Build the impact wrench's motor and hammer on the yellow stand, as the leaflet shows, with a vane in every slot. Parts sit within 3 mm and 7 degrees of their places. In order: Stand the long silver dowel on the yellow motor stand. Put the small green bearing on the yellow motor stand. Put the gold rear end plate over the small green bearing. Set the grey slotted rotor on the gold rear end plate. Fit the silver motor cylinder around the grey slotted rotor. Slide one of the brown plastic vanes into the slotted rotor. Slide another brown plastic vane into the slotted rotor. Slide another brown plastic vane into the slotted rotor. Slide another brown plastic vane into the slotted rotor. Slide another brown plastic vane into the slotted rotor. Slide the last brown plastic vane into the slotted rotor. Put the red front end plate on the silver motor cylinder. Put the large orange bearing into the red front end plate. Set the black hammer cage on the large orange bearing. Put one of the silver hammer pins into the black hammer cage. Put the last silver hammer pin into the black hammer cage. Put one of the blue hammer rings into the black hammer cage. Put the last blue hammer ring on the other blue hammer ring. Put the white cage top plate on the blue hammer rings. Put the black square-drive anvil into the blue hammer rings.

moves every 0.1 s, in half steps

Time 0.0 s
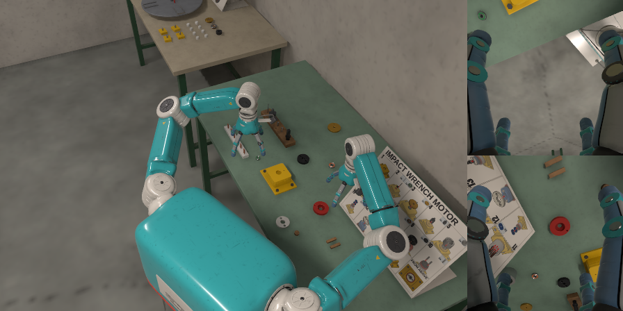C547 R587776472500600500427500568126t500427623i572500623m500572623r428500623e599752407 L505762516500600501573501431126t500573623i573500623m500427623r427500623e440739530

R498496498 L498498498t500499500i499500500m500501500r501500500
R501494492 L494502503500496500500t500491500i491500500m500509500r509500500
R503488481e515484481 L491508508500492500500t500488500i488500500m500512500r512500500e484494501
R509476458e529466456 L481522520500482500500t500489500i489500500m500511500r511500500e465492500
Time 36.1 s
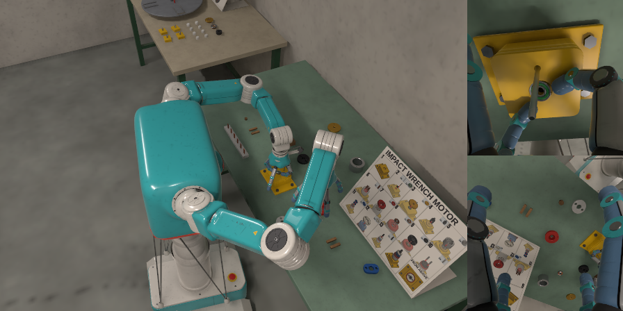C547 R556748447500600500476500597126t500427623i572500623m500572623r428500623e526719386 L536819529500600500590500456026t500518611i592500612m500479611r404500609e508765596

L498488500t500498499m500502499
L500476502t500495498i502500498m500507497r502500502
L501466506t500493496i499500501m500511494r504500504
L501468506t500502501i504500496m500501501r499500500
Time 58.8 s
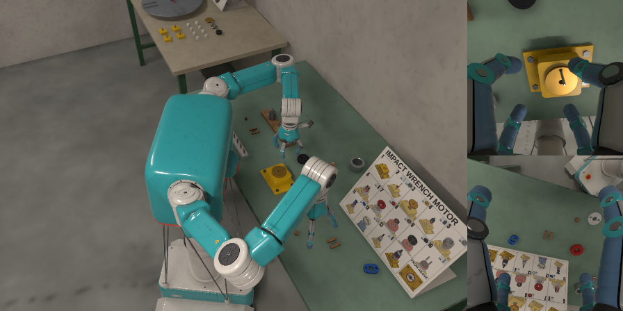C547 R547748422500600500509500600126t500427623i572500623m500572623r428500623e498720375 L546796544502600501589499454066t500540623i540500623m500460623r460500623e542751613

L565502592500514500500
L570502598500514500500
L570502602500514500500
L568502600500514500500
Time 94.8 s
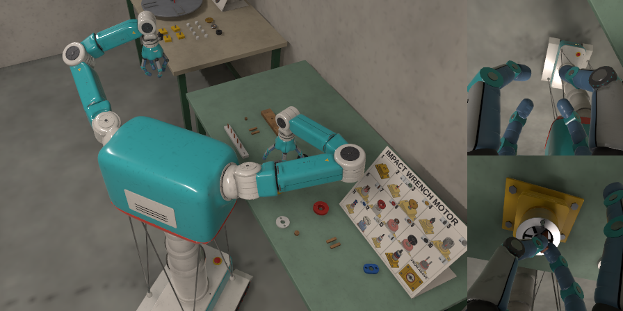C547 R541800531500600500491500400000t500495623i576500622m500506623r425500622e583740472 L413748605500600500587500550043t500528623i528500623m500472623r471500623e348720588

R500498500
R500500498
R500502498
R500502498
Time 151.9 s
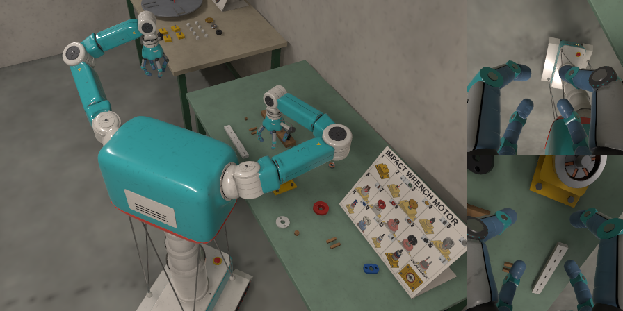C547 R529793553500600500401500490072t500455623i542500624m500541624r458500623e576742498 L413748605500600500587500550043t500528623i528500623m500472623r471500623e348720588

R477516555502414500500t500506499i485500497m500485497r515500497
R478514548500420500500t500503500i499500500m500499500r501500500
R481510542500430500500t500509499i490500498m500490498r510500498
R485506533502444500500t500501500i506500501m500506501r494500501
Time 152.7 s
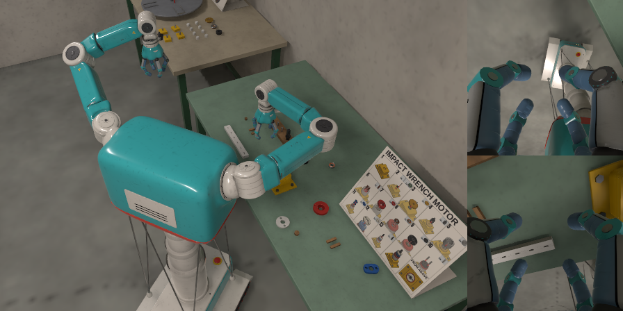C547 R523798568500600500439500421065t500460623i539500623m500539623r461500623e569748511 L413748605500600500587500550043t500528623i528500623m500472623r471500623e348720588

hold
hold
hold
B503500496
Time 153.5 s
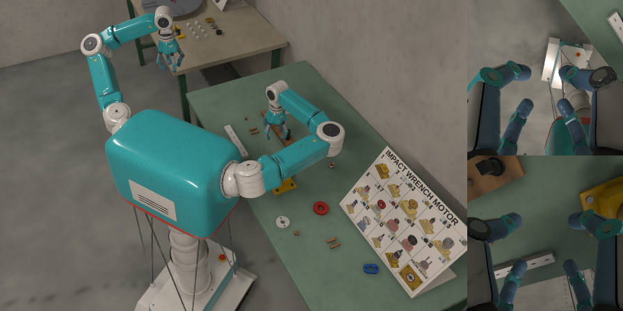C547 R536799566500600500430500429066t500460623i540500623m500539623r461500623e574748506 L432748616500600500592500539043t500528623i528500623m500472623r471500623e361720603

R502496500 L502498500 B538496438
B538494446
B533492460
B526490479
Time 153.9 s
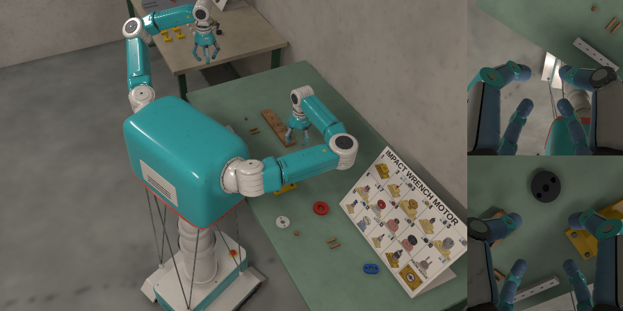C547 R558799559500600500417500444066t500460623i540500623m500539623r461500623e582748492 L465748629500600500598500519043t500528623i528500623m500472623r471500623e395720632

R496496499 B516489497
R494496499 L491494497 B505487512
R491494497 B499487509
B498488486
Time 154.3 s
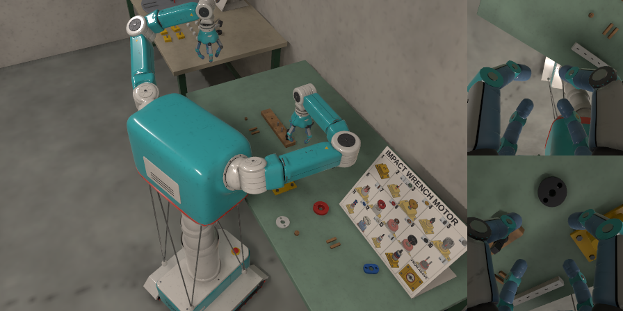C547 R559798562500600500417501444066t500460623i540500623m500539623r461500623e585748494 L466747632501600500598499520043t500528623i528500623m500472623r471500623e398720636

B498488467
R508502497 L510500498 B497488455
B496487446
B497485438
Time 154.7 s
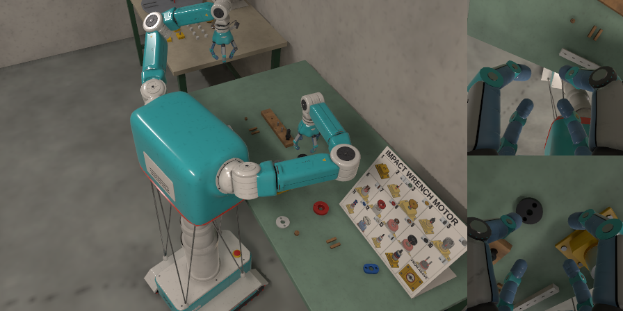C547 R564798550500600500411500454066t500460623i540500623m500539623r461500623e581748479 L481748630500600500600500508043t500528623i528500623m500472623r471500623e414720643

R500496498 B497482432
L504498499 B497480429
L500498500 B497478428
B497474429
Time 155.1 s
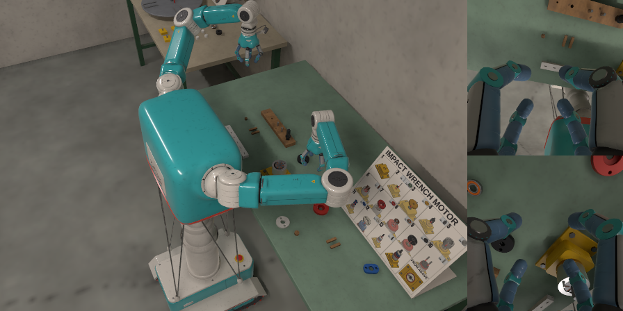C547 R571798524500600500402500478066t500460623i540500623m500539623r461500623e571748454 L510748622500600500599500483043t500528623i528500623m500472623r471500623e445720651

B496471431
B497469431
B497466429
L501496496 B499463436
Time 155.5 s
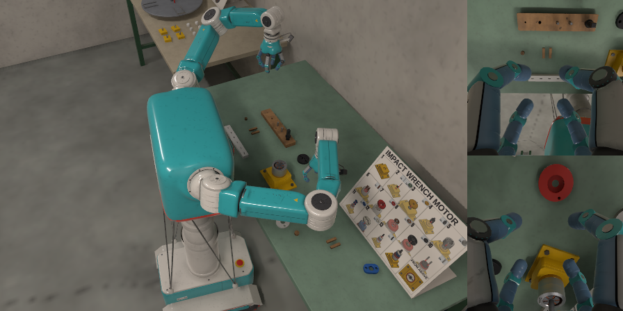C547 R571798502500600500400500498066t500460623i540500623m500539623r461500623e557748433 L530748611500600500593500464043t500528623i528500623m500472623r471500623e473720652

R500498500 B500461442
B501459451
L496496503 B502457461
B504456463
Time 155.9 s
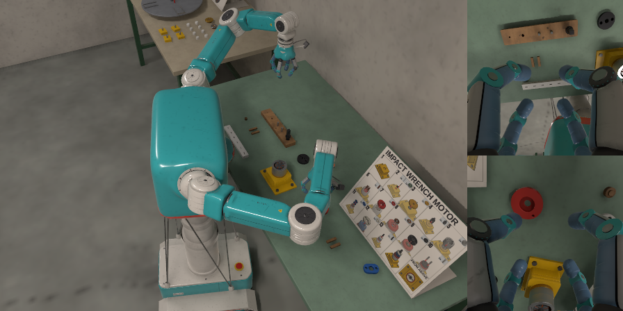C547 R567798487501600500401501512066t500460623i540500623m500539623r461500623e544748421 L542748601500600500587500451043t500528623i528500623m500472623r471500623e492720649

B505454480
R504500499 L504500497
hold
L489494504
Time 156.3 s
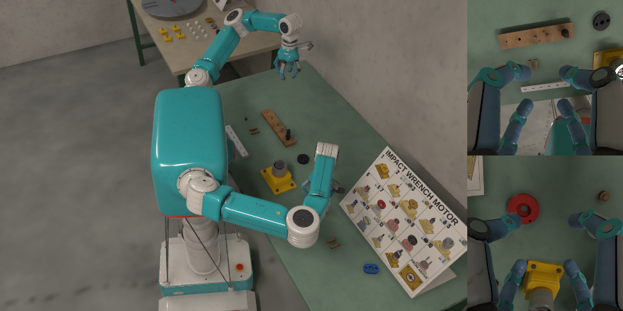C547 R568798487500600500401500512066t500460623i540500623m500539623r461500623e542748418 L544748600500600500587500450043t500528623i528500623m500472623r471500623e496720648

hold
hold
hold
hold
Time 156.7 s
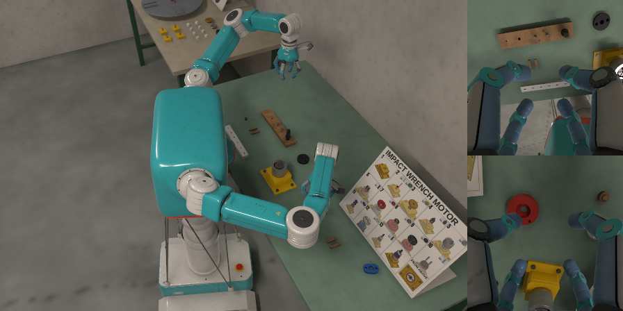C547 R568798486500600500401500513066t500460623i540500623m500539623r461500623e542748418 L544748600500600500587500450043t500528623i528500623m500472623r471500623e496720648

hold
hold
hold
R501504504 B500500501
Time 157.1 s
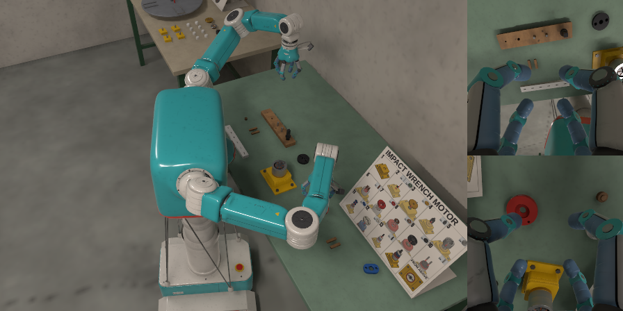C547 R568798486500600500401500513066t500460623i540500623m500539623r461500623e541748418 L544748599500600500587500450043t500528623i528500623m500472623r471500623e497720648

R507516507500502500500
R514534510500506500500
R525552530500504500500 L495496507500498500500
R532566535500504500500 L495500509
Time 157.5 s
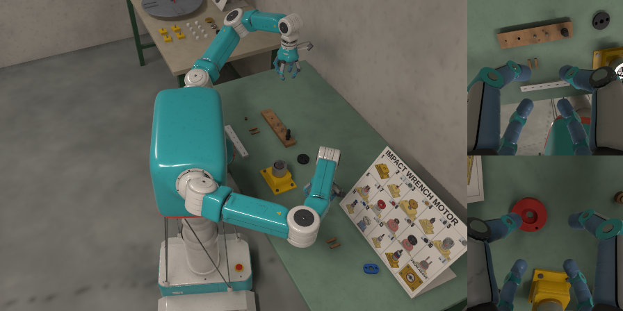C547 R572808491500600500401500516066t500460623i540500623m500539623r461500623e542752422 L544748600500600500587500450043t500528623i528500623m500472623r471500623e496720648

R527566528500506500500 L494498501
R517560513500506498500 L499496494
R511552506500506498500 L503496495
R504536501 L504498497500502500500
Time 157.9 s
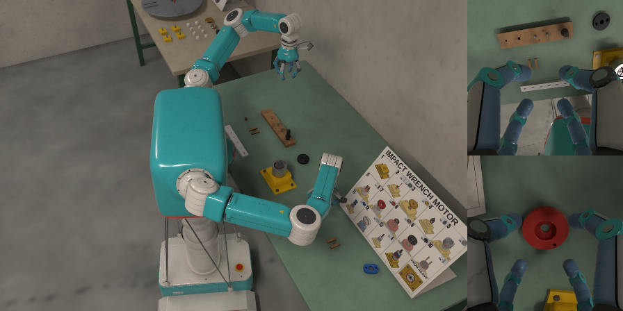C547 R576821494500600500402500520066t500460623i540500623m500539623r461500623e545760428 L544748600500600500587500450043t500528623i528500623m500472623r471500623e496720648

R500520500
hold
R498500498
hold
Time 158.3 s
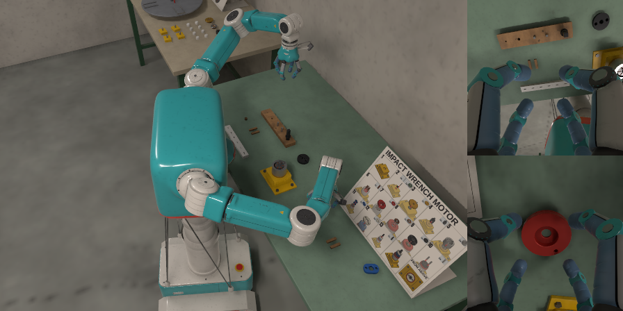C547 R576822494500600500402500520066t500460623i540500623m500539623r461500623e545761429 L544748600500600500586500450043t500528623i528500623m500472623r471500623e497720648

hold
R496506501 L498496498
R496518499
R496522499
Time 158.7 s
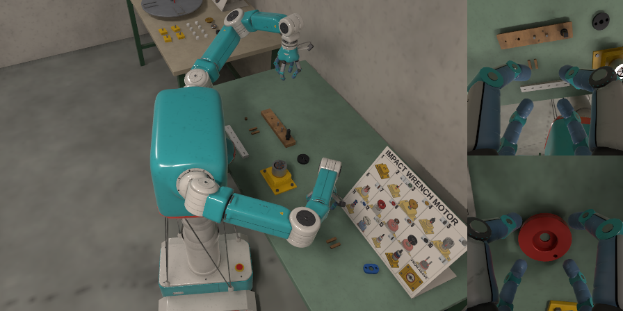C547 R576825494500600500402500520066t500460623i540500623m500539623r461500623e544763428 L544748599500600500586500450043t500528623i528500623m500472623r471500623e497720648

R498518500
hold
hold
R500496498
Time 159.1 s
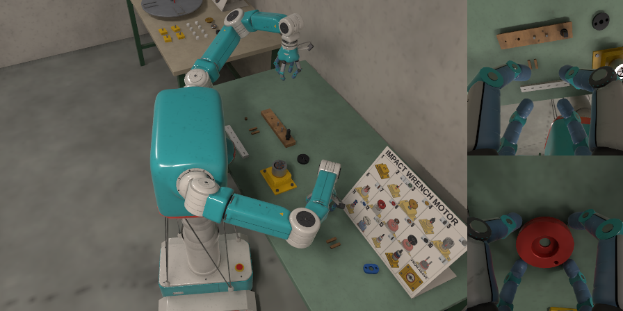C547 R576828494500600500402500520066t500460623i540500623m500539623r461500623e544764429 L544748599500600500586500450043t500528623i528500623m500472623r471500623e497720648

hold
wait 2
Rt500505500i495500500m500495500r505500500
hold
R498496500t500505500i495500500m500495500r505500500
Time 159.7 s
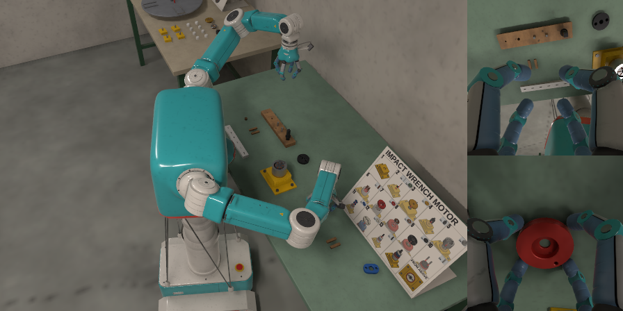C547 R576828493500600500402500520060t500463623i537500623m500537623r463500623e544764429 L544748599500600500586500450043t500528623i528500623m500472623r471500623e497720648

Rt500505500i495500500m500495500r505500500
Rt500499500i495500500m500499500r501500500
Rt500503500i495500499m500495499r505500499
Rt500508498i489500497m500488497r512500497
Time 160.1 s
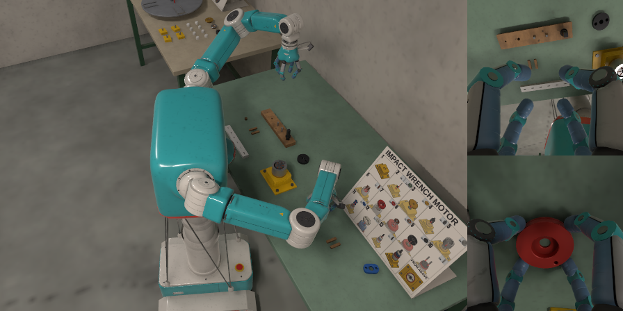C547 R576828494500600500402500520058t500464623i535500624m500536624r464500624e544764429 L544748599500600500586500450043t500528623i528500623m500472623r471500623e497720648

Rt500513496i483500494m500482494r518500494
Ri483500494m500482494r518500494
hold
Rm500483495r517500495
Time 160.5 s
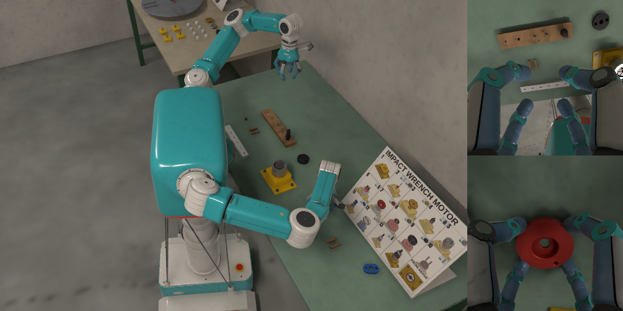C547 R576828494500600500402500520054t500466623i534500623m500534623r466500623e544764429 L544748599500600500586500450043t500528623i528500623m500472623r471500623e497720648

hold
hold
hold
R498490500
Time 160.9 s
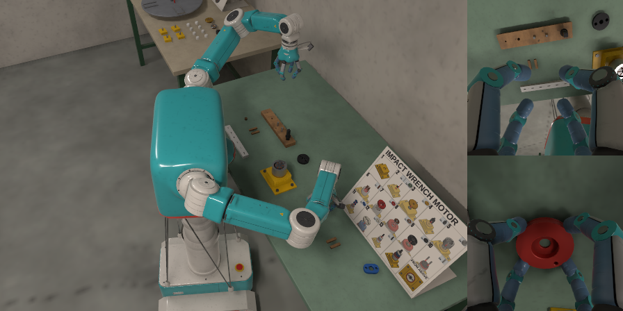C547 R576828494500600500402500520054t500466623i534500623m500534623r466500623e544764429 L544748599500600500586500450043t500528623i528500623m500472623r471500623e497720648

R498476500
R496462501500502500500
R493454505500508500500
R486454515500522500500
